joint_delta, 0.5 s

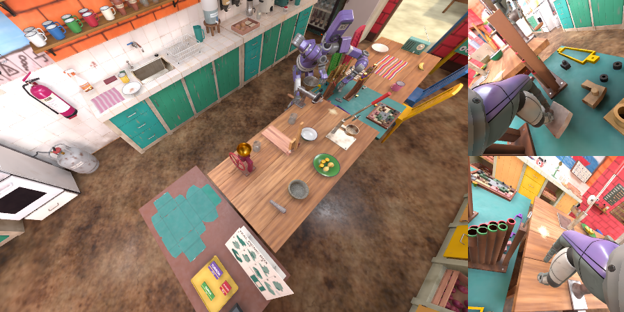R joints 7 135 33 132 82 -43 70, 470 -155 988, 0 0 -100, 98 20 0, 14, tips 15 26 124, 15 68 125, 6 44 74, -10 40 66. L joints 60 70 -33 126 89 -63 -27, 405 194 828, 0 0 -100, -35 94 0, 2, tips 15 -34 124, 17 -59 126, 7 -45 63, -10 -43 56. Torso joints 331. Base. Camera 1729 -1249 2131, -46 4 -89, 17 98 -5

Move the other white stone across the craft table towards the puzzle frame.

R500501500501499500501500 L462870391521763809390498t503487496i501512496m500500500r500501500 B500500500
